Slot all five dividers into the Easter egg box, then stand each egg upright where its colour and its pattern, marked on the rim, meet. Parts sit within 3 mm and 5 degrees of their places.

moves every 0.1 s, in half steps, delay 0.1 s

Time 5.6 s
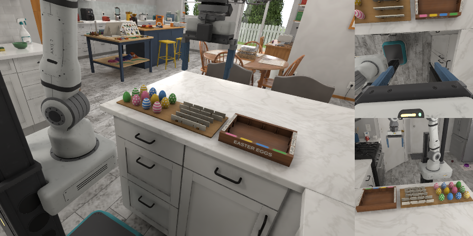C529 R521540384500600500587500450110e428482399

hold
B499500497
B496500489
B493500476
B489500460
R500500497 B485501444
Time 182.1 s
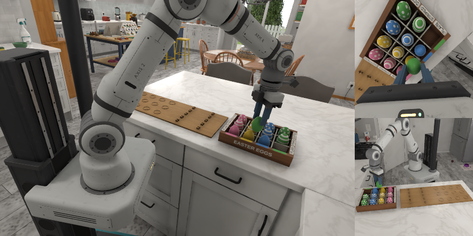C529 R588592411500600500522500402036e505498385

R583500449
R568500459
R547500472
R529500481
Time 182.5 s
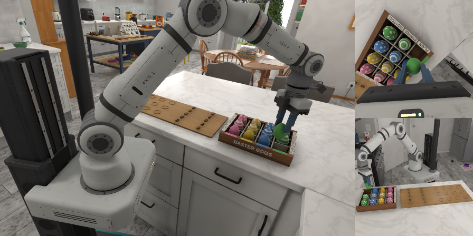C529 R602592403500600500522500402036e515505383

R514498491
hold
hold
hold
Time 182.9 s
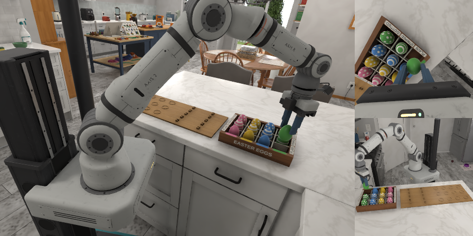C529 R604592401500600500521500402036e517506383

hold
R500516500
R500534500
R500554500
R500562500
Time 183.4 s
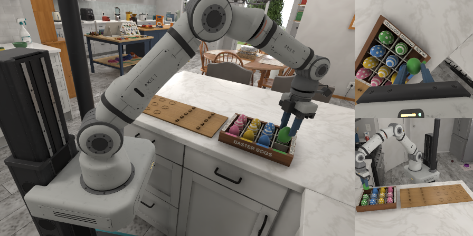C529 R604596401500600500521500402036e518507383

R500556500
R500540500
R500526500
R500518500
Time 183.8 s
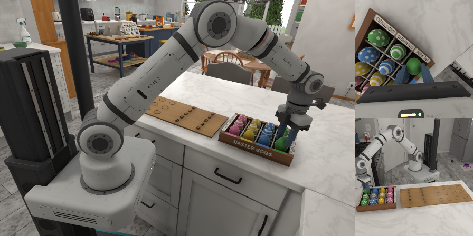C529 R604607401500600500521500402036e521510383

R500512500
R497506500500500500514
hold
hold
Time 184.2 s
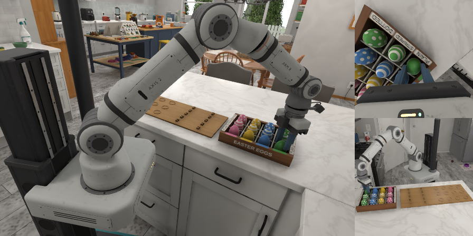C529 R604609401500600500521500402042e521511384

hold
hold
hold
R500478500
R500456500500500500540
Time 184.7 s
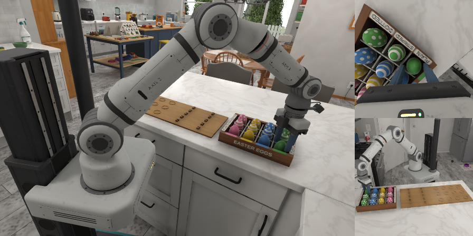C529 R604609401500600500521500402050e521510383

R494428499500500500540
R485414497500500500540
R464408494500500500540
R441414489501500502540
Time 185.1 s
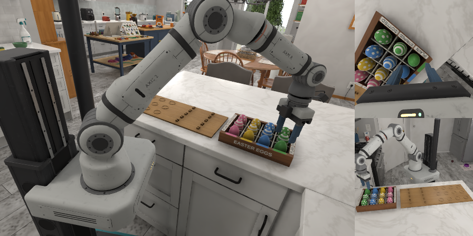C529 R602594401500600500521500402069e514504382

R423422486501500502536
R418432485
R420440486
R430450488
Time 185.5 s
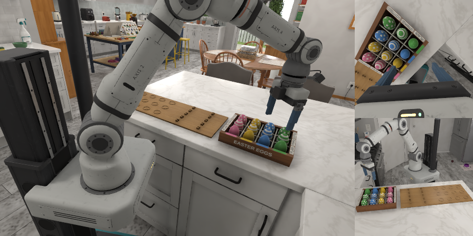C529 R587579398500600501521501402105e497492379

R448462491
R466476494
R485488497
hold
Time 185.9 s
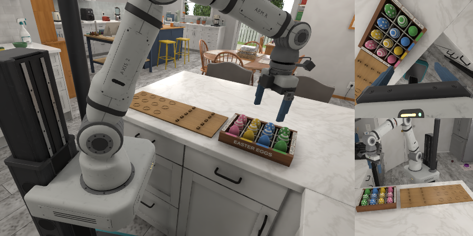C529 R577572397500600501521501402110e489488377

hold
R500500500
hold
hold
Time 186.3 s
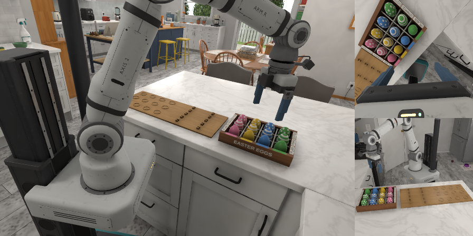C529 R577572396500600500521501402110e489489377

hold
hold
hold
hold
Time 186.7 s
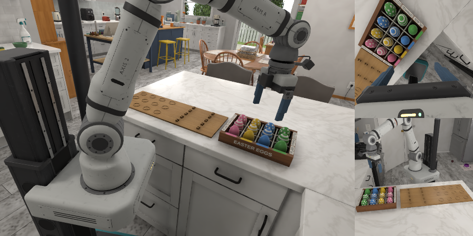C529 R577572396500600500521501402110e489489377

done
